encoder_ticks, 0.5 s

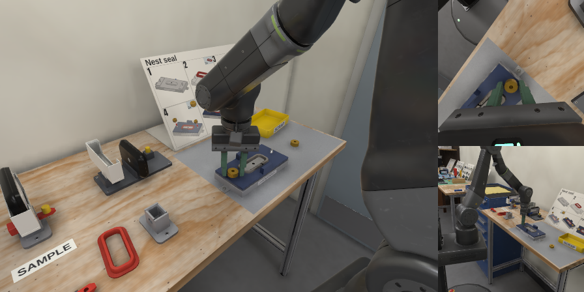R joints -14 29 103 0 48 -138, 461 33 49, 0 0 -100, 47 88 0, 34. Torso joints 449. Base. Camera 42 321 440, 73 -43 -53, -49 -87 2
1888,2375,3223,2049,2596,481,34,449,0,0,2048

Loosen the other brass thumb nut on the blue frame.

1890,2375,3223,2052,2594,1246,34,449,0,0,2048
